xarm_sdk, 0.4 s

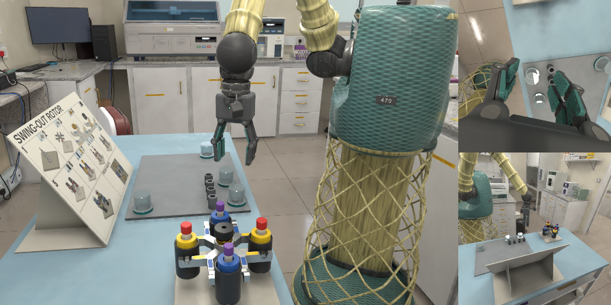R 697 -304 172, 1 0 -100, 15 -99 0, 63. Camera 1387 5 475, -84 -40 -37, -43 90 1
arm.set_servo_cartesian([696.9, -304.2, 171.7, 179.9, -0.7, 8.7])
arm.set_gripper_position(480)

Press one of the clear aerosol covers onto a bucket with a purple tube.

arm.set_servo_cartesian([648.5, -318.6, 109.0, 179.9, -0.3, 7.2])
